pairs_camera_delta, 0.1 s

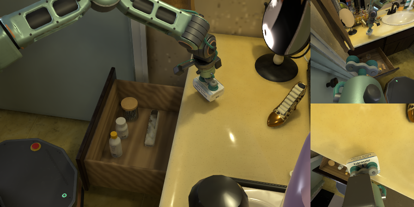R 175 -65 1358, 23 55 80, 54 61 -58, 0. L -259 -437 1383, 80 59 14, -56 80 -21, 40. Camera 1803, -3 -67 -74

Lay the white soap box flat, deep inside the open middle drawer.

R: position x=-49 y=-6 z=-11 rotation rx=+5.1 ry=+9.2 rz=+6.3 | L: position x=+0 y=+0 z=+0
